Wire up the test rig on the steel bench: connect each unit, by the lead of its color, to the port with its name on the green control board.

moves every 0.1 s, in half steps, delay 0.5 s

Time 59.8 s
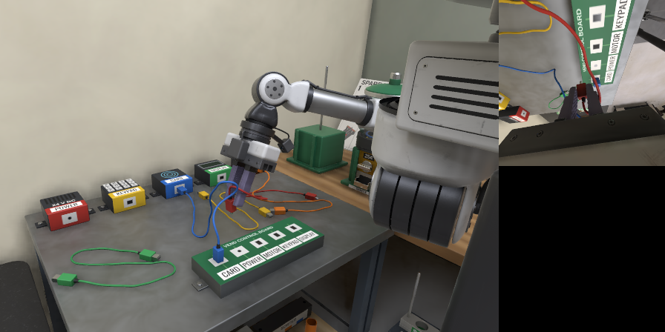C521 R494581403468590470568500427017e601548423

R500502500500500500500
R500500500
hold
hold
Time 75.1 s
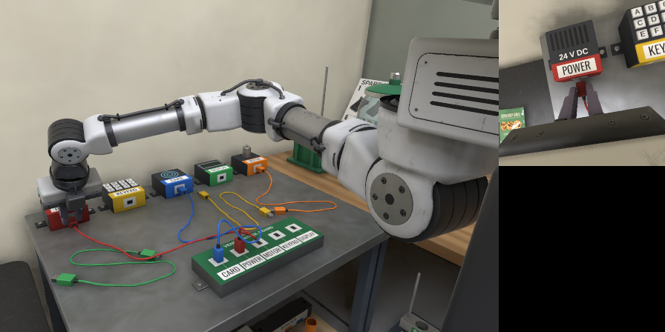C521 R403601420471589534578501563017e507534423

R487502517505500505500
R483504520507500507500
R482504522507500507500
R485504519
hold
R490504514503500504500
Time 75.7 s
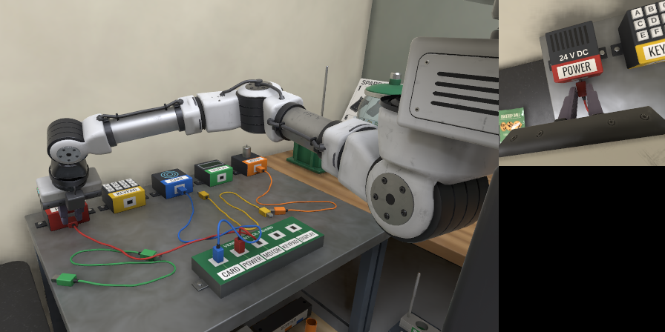C521 R402601421471589535578501563017e506534423

R494502509500500502500
R497502505498500500500
R500500500498500500500
R500500500498500500500
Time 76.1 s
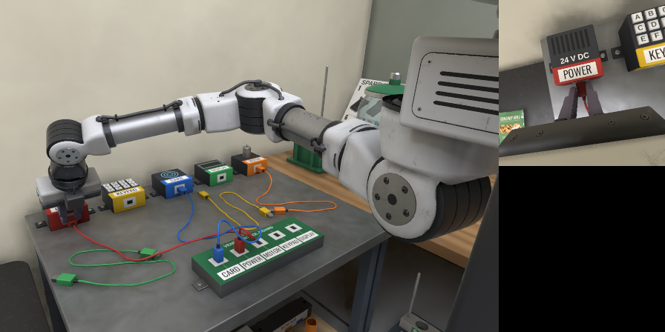C521 R402601421471589536578500563017e506534423

hold
hold
R500500500500500500515
hold
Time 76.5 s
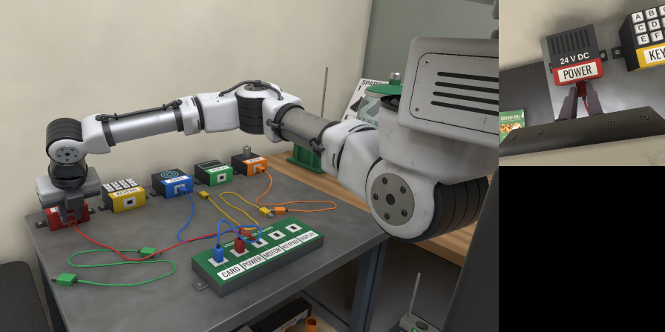C521 R402601421471589535578500563017e506534423

hold
hold
hold
hold
R500498500
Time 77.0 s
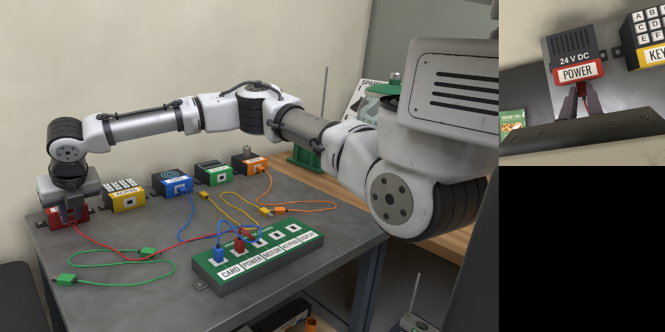C521 R402601422471590534578501563017e506535423

R504490497
R507476495
R517454495e520466506
R529436501500498500500e529458511
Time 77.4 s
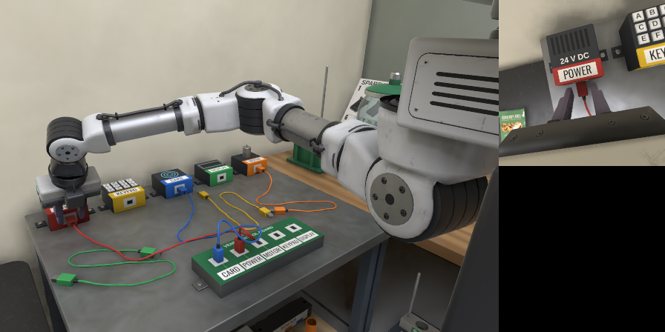C521 R402601421471590534578501563032e506535423

R549428519500496500500e553454520
R568434538e573462529
R584452555500496498500e592470533
R594470563500496498500e602482533
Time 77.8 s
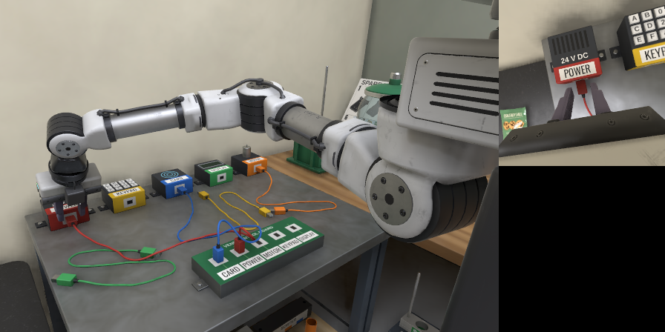C521 R403597421471590534578501563032e507533423

R601488570500496498500e610490530
R604496574500496500500e615496525
R606500573500494500500e613498517
R605502571e614504511
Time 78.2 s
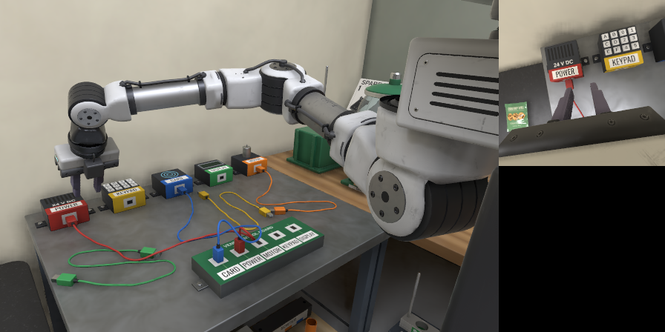C521 R414584426471589534577501564032e517525427

R605504571500496498500e609506503
R603508572500496498500e606512498
R599520568500494498500e597516494
R589536562e586524492
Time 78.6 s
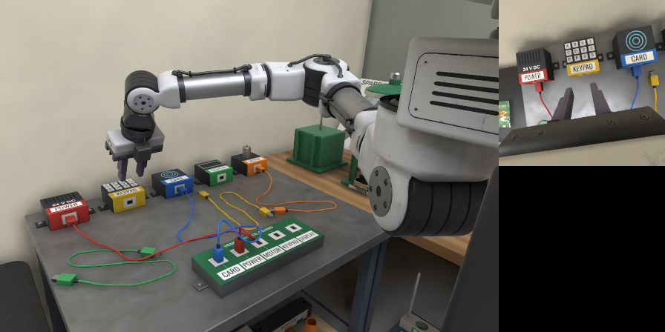C521 R434581440470589533574501567032e539522433

R573552549500496498500e566526491
R552558537
R529548521
R512530508500500500500
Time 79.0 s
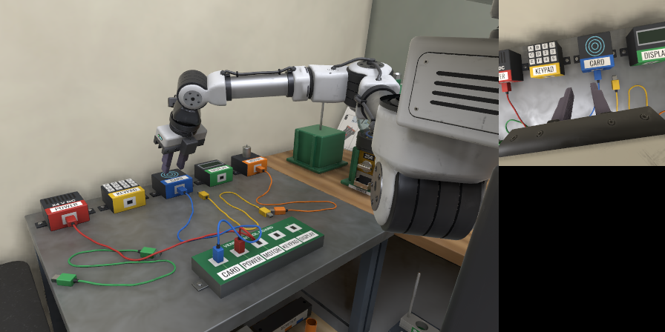C521 R455582455469590532572500569032e562523434

R502514502
hold
hold
hold
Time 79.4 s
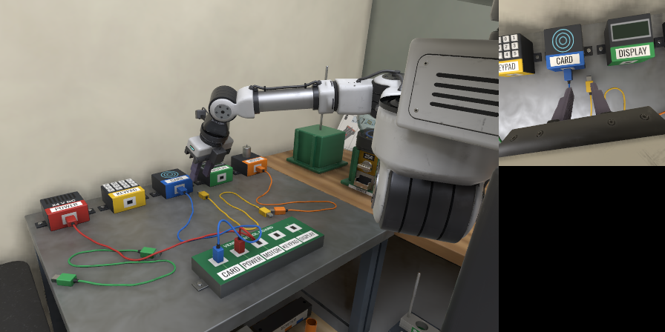C521 R468592465469590531570500571032e576529433

R500508502500504500500
R503518504502510502500
R503530506502514502500
R505536507502516502500
R503536506502512502500
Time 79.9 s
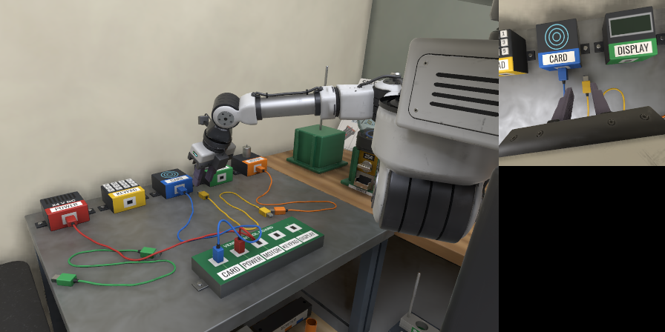C521 R469595465469590531570500571032e577531433

R502532502
R500522500500502500500
R500514500
hold
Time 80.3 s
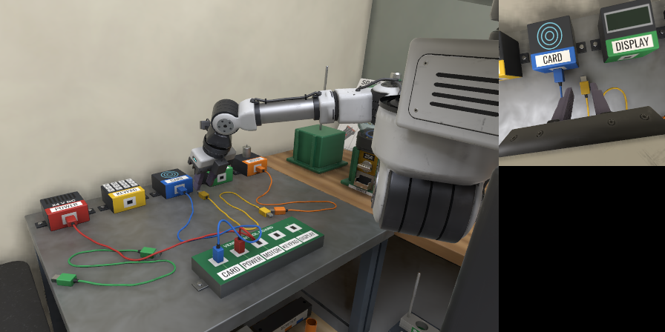C521 R470599466470589534575500566032e576533433

hold
R500500500
hold
R500500500500500500468
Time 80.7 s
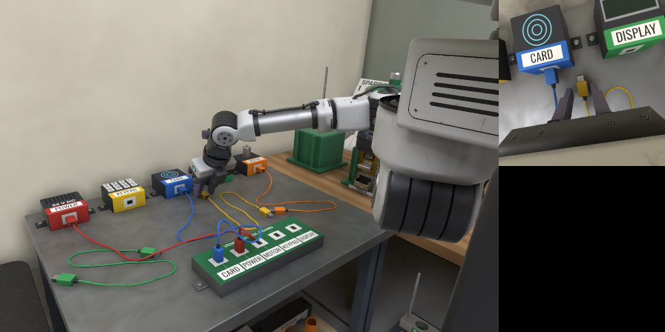C521 R470605466471589536578500563032e576536434

hold
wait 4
R500498500
R500488500
R500472498
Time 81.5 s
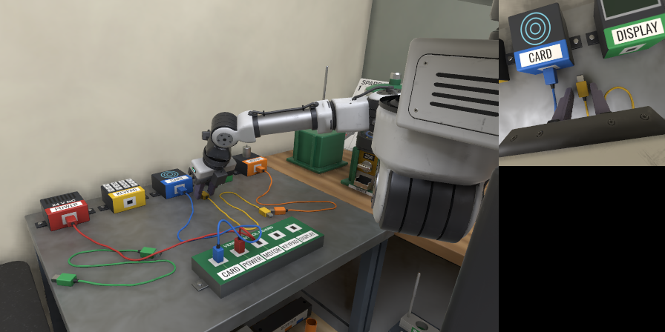C521 R470605466471589536578500563025e576537434

R495446495e500468498
R485422487e493454497
R470410473e479446498
R458414459e463450499
R438434445e443458503
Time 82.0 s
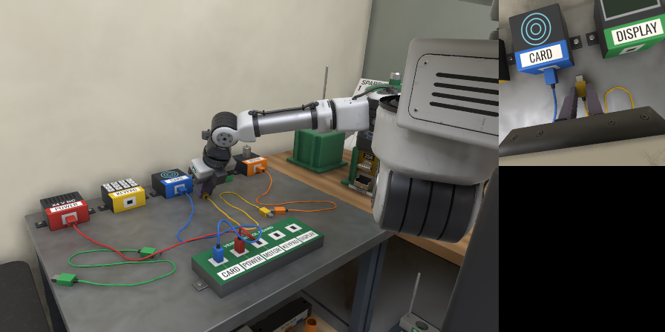C521 R470604466471589536578500563017e576536434

R426462431498500500500
R415486421498500498500
R413500417e407494506
R418522422e411504503
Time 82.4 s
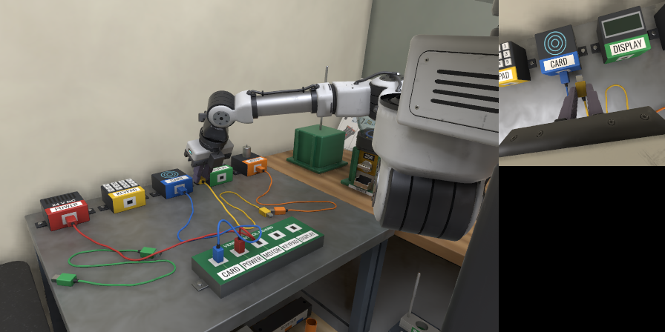C521 R467591464472589536578500563017e574528433

R428544434500498500500e421516501
R444568454e433530501
R457576476
R469568496
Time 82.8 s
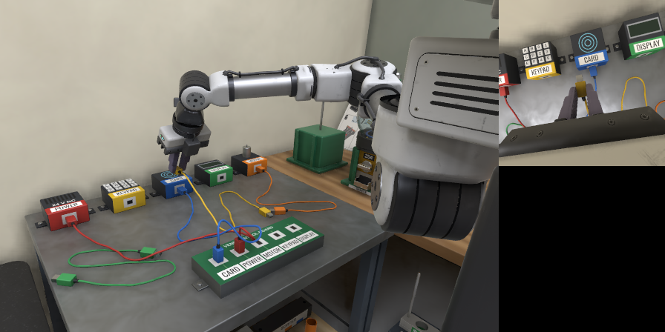C521 R453581450472589535578500563017e561522434

R478552510
R485532515
R490518510
R495506505
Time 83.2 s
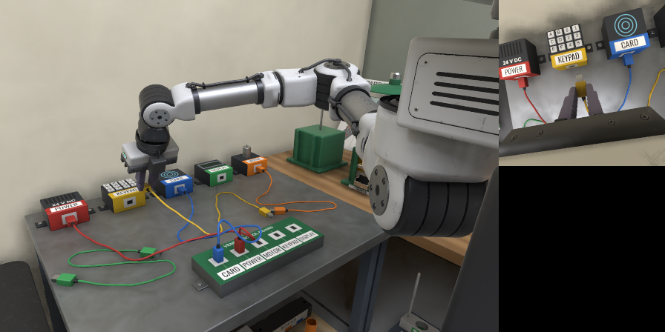C521 R439589437472590534578500563017e543525435

hold
R500500502
hold
hold
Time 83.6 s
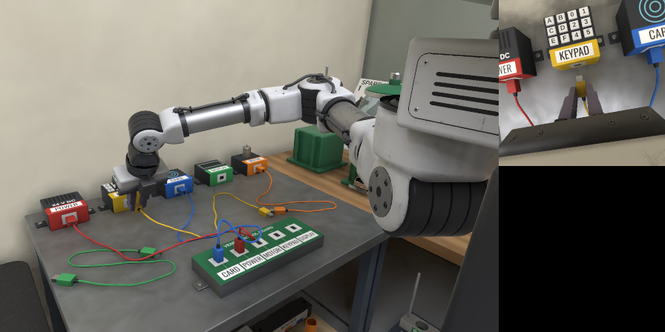C521 R433601437472590534577500563017e538532435

R499500504
R496500509498502502500
R492500514
R491500516
R490500514500500502500
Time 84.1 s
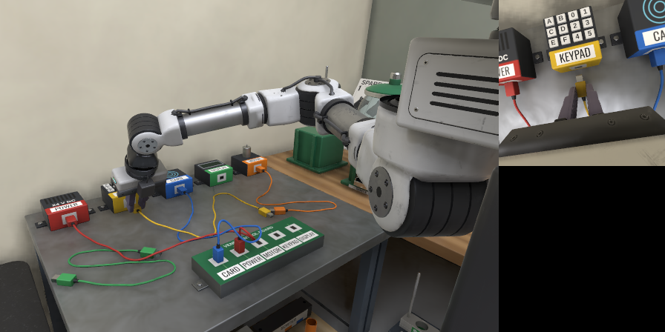C521 R433601438472590534577500563017e537533435

R490500512
R492500510500500502500
R496500509
R495500507
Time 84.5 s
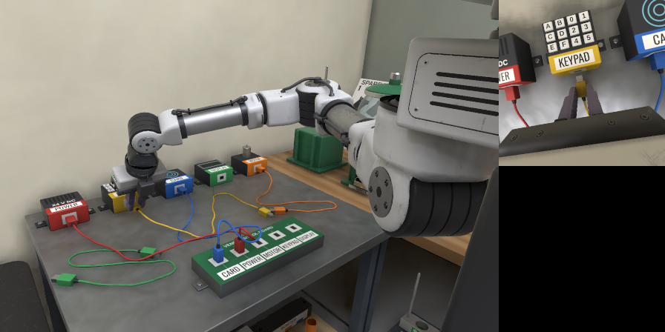C521 R432602440472590534578501563017e537533435

hold
hold
R497500505502500502500
hold
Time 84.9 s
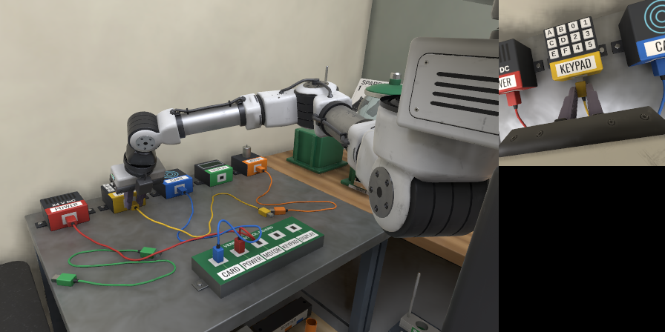C521 R430602442471590534578502563017e536534435

R497500507
R494500509502500502500
R490502514
R489504516505502503500e496496499
R487504519
R484504523505500505500
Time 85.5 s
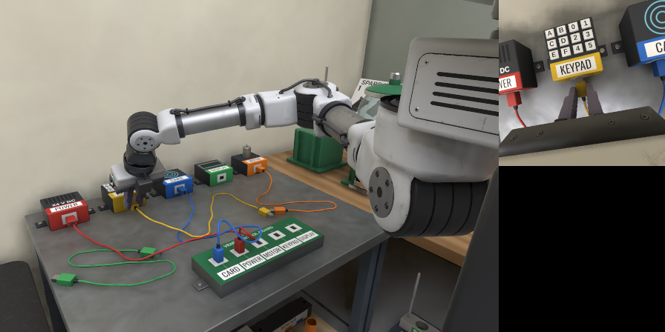C521 R430602442471590534578502563017e536534435

R483506526
hold
hold
R490504514502502502500
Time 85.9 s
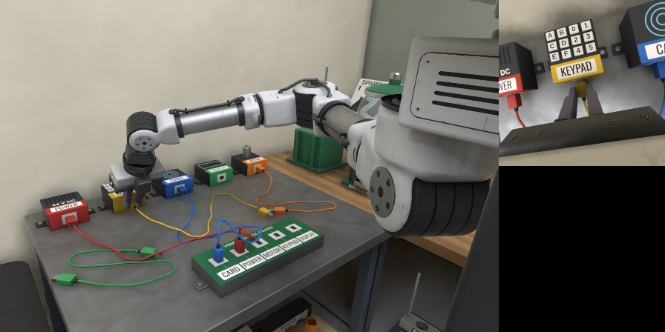C521 R429602443471589534578502562017e535534435

R496502509500502500500
R499500504498502498500
R500500502498502498500
R502500502
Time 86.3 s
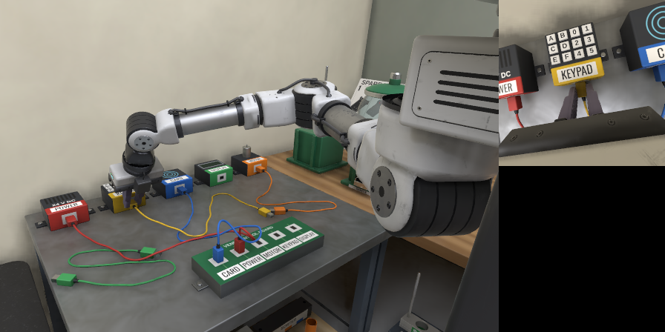C521 R429602443470589534578502563017e535534435

hold
hold
R502500500498500498514
hold
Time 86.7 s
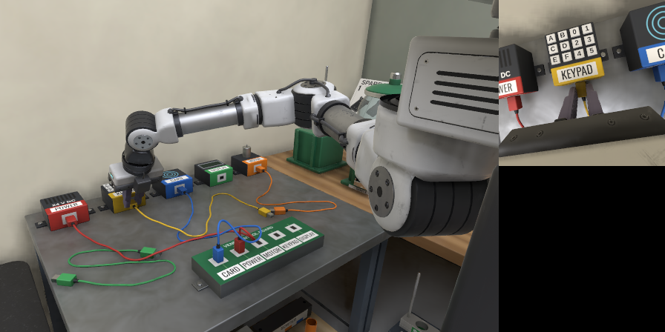C521 R429602443471590533578502563017e535534435

hold
R500500500500502500500
R500498500
R502488498500504500500
R507472495500510500500
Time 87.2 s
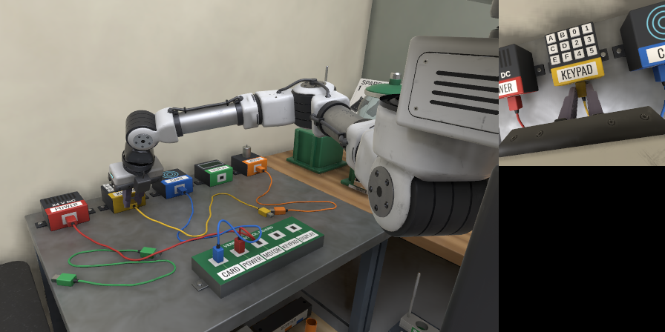C521 R429602444471590533578502563017e535534435

R512448489502522500500
R517430491502538502500e488450490
R519420494504556501500
R522418500504570501500
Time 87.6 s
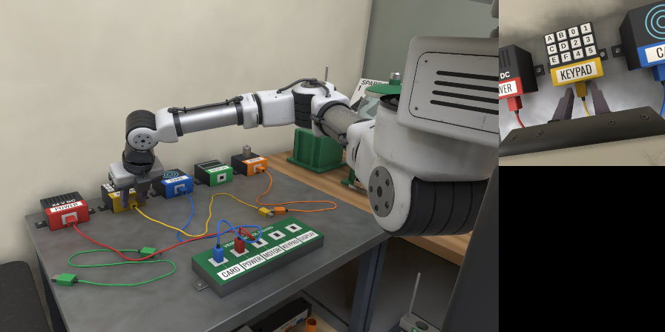C521 R429601444472590533578502562031e535534435

R527424501506580499500
R533436504506584499500e453462477
R545454503506586499500e464470481
R560474505506586497500e475482487
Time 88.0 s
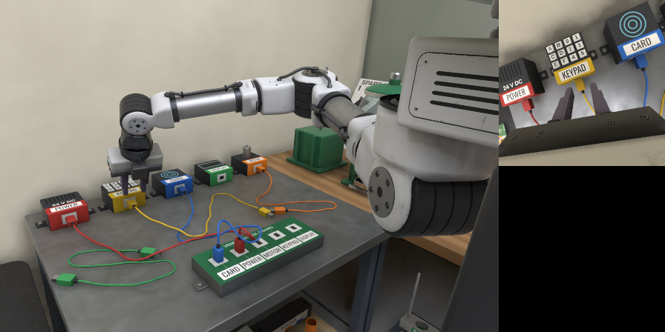C521 R432590442478589539589502545031e534528434

R570488505506586497500e482496493
R572496504505586495500e493490493
R574498504505586495500e498480492
R576498502505586495500e505480495
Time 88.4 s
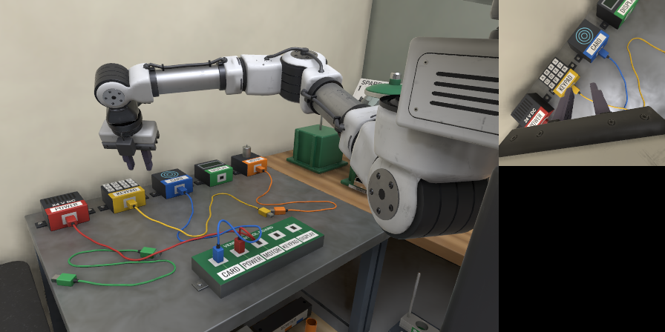C521 R438576443503588548600502491031e527519430

R575500500503584495500e511476496
R573500498501584494500e516486501
R571498498501586494500e526502509
R571498498501586494500e536510516
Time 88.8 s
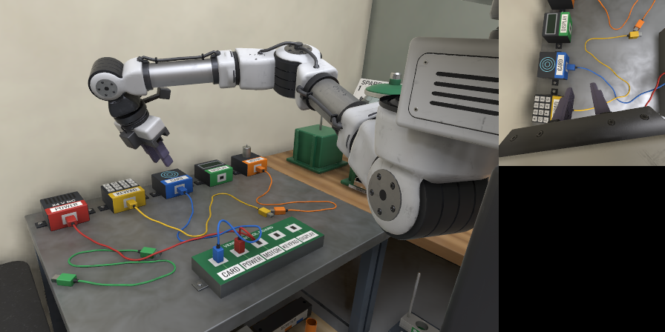C521 R452573444533586539576501435031e523516428

R569500499501586494500e545504514
R569500497499584494500e553498512
R566500495499584494500e563498512
R564498496497586494500e574500512
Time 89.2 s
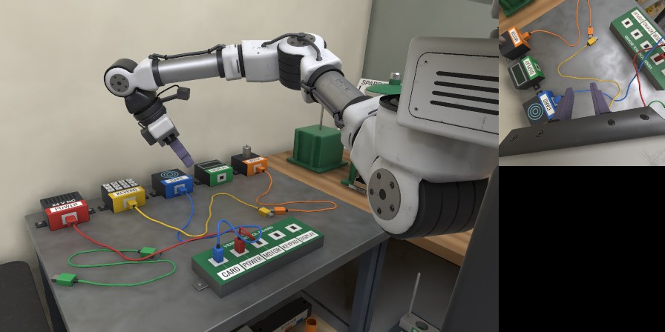C521 R467573444553584515526500404031e526512427

R563498498497586494500e583498508
R563500498497586496500e595500506
R561498498495584497500e606504502
R561498498493584497500e611502495
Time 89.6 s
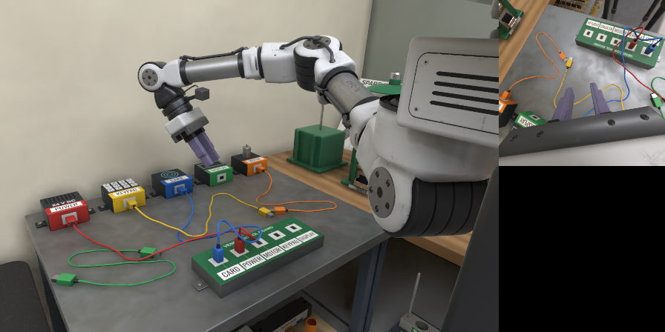C521 R482573444555581481467501406031e534513430

R559500501493584497500e617504485
R558500503496586499500e630520479
R558500503496586499500e639536471
R558500505494586501500e641538459
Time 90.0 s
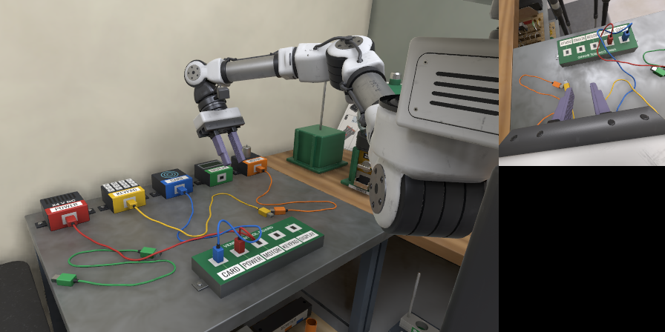C521 R494573443536579451418501442031e551512432

R556502505494584501500e636544447
R553506508494584501500e629534432
R545520510496584501500e620544426
R534536510496586503500e610544418
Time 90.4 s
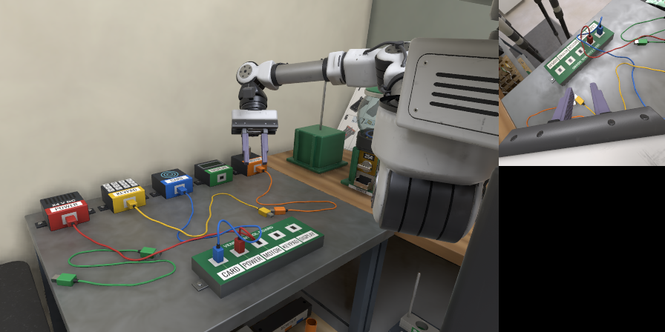C521 R506573444501577436400501499031e575514429

R520554510497586505500e594536417
R514568511497584505500e574518420
R508572511498576502500
R508566511500564502500
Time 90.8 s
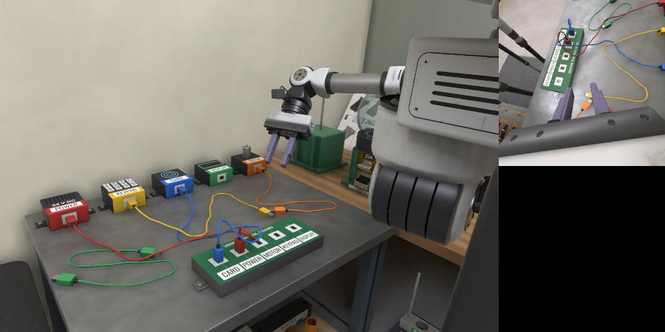C521 R517574445463574444417501556031e603522419

R503550507500544502500
R501534506500526502500
R500518502500512502500
hold
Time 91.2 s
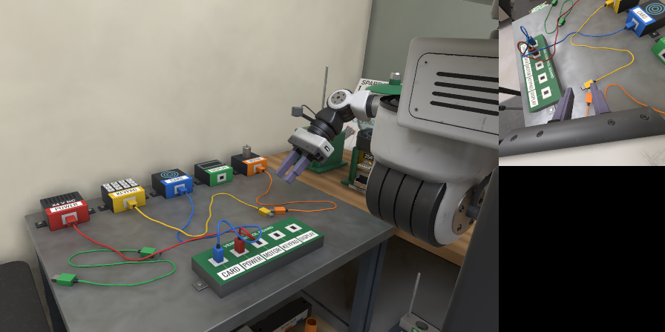C521 R521585447436572474463501593031e623529402

hold
hold
R498508500500498500500
R496516501500494500500
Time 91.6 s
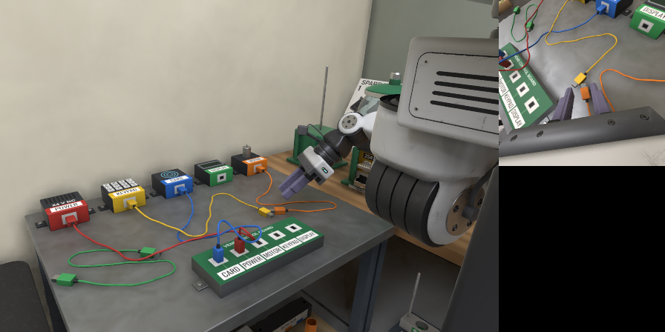C521 R522594448430571493490501600031e629529394

R494528501500492500500
R494536501502492502500
R496538501e494518511
R500530500500498500500e497512507
R502520500e495508507
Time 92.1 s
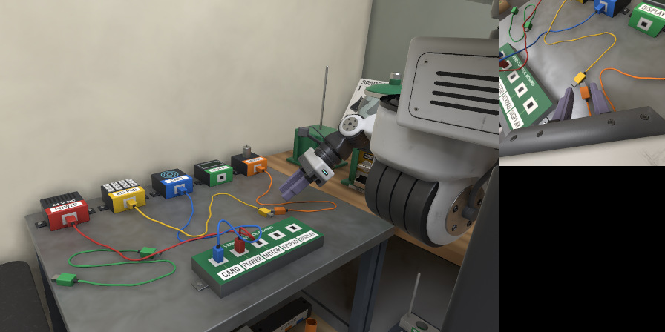C521 R522595448430571493491500600031e629530394

R500514500
hold
hold
hold
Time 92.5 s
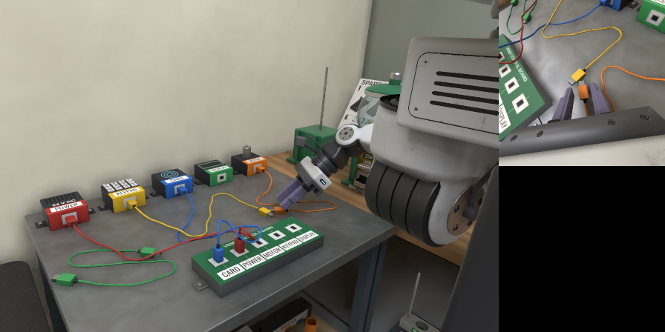C521 R521601448429570490486499599031e628535397

R500500500500500500468
hold
hold
hold
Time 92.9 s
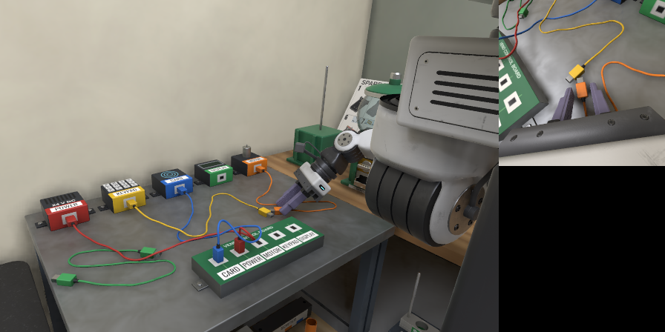C521 R521605448430570490485500599031e628536397

hold
hold
R500492500
R500480500500498500500
R496458509502494498500
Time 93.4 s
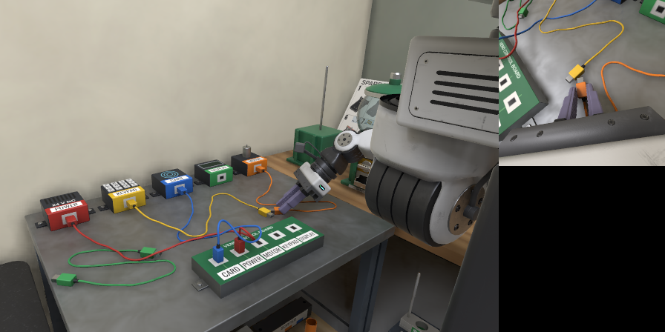C521 R521605448430570490485500599018e628536397

R488432525501486494500
R476418543502470489500e448456559
R462418558505456485500
R447428563508442480500
R432444558510430478500
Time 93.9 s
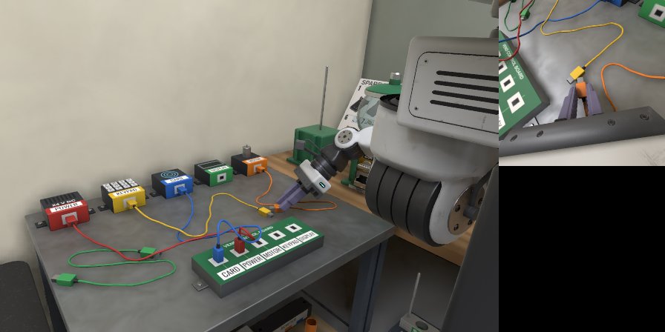C521 R521602448430570489484500599017e628536397

R420458550514422479500e341476602
R413468545519418480500e327478586
R412476529521418484500e335480563
R409484505524418485500e353482539
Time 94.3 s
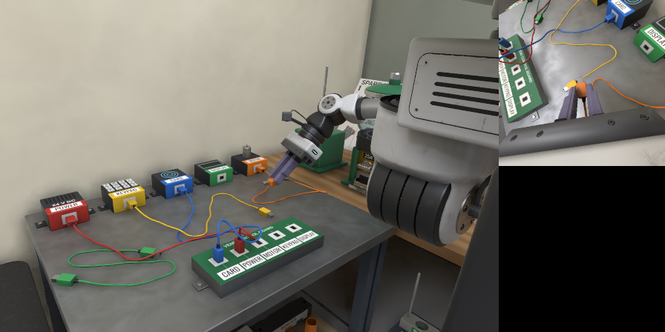C521 R515586458441577476462499592017e618528408

R406492475528418488500e379478519
R402496448531418492500e403472506
R401502430530418496500e418472499
R398502424531418502500e426480498
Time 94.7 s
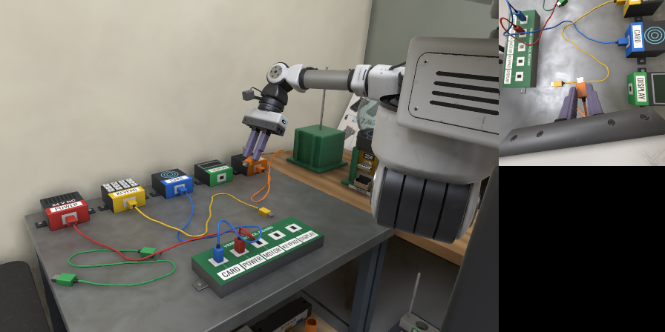C521 R499578468471587460419500559017e588523428

R395504422530420506500e430484495
R393502421529420511500e433486493
R393502421525420513500e437486490
R395502420524420518500
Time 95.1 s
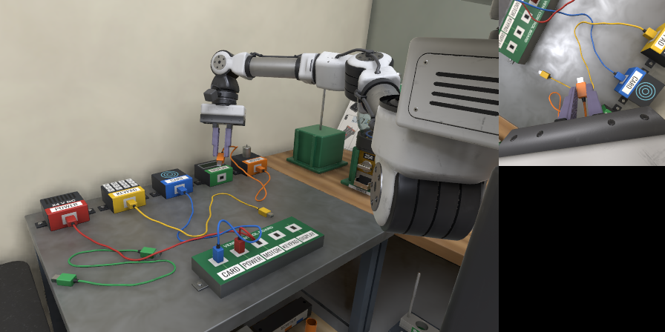C521 R480576461499595470400500504017e561519433

R423500429523420524500
R469500443520420529500e534504506
R530498464517422533500e604512512
R583498478511424537500e663532511
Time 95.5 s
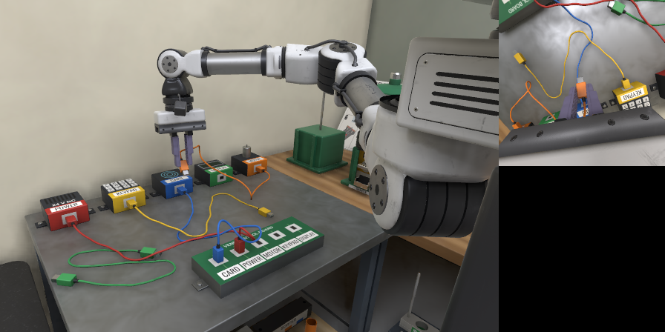C521 R459577445506600492414501449017e546515432

R617498485506424540500e701558498
R631498485502424542500e713588475
R633498480496426542500
R633500472492430540500
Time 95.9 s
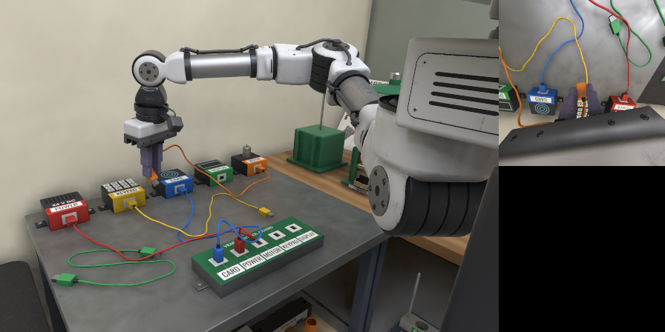C521 R447577431488599506456501410017e542515432

R626508457486436535500e638638424
R616518435485444529500e612624415
R601528421484454523500e584604417
R586536416485464519500e564584418
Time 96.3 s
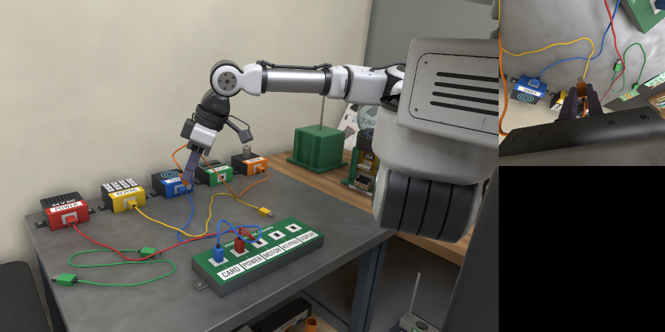C521 R470576428459591497508501400017e579525431

R566544430488476512500
R543544451491484508500
R525540471
R513530483496496501500
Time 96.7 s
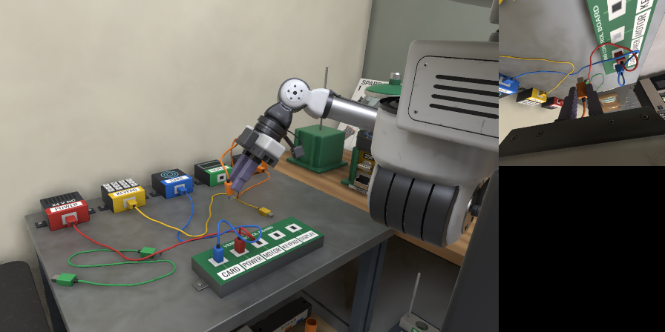C521 R494577418445578470549501413017e609552417

R509518492
hold
hold
hold
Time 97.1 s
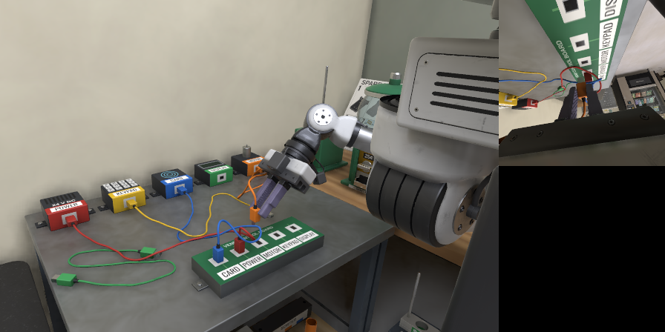C521 R506586405444571457562501422017e620567402

hold
R500506500
R502510500502500500500
R504516497
